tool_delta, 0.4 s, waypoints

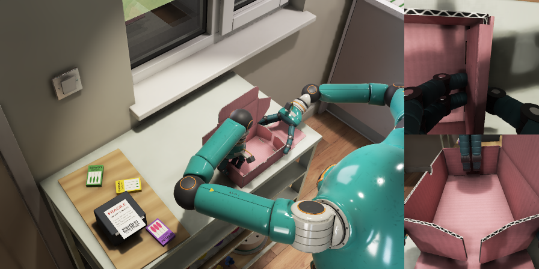R 273 1195 1045, -68 37 -64, -69 0 73, 126, tips 0 -79 144, 12 81 144, -12 77 145. L 120 1211 907, -9 99 -9, -75 -13 -65, 3, tips 0 10 143, 12 -10 143, -12 -10 144. Base. Camera 1242, 2 75 66, 100 -2 0

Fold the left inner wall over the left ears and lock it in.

R501499504501500499499t500503502i500495502m500496501 L501501503496501498497t500495498i500499501m500499501 B500500500
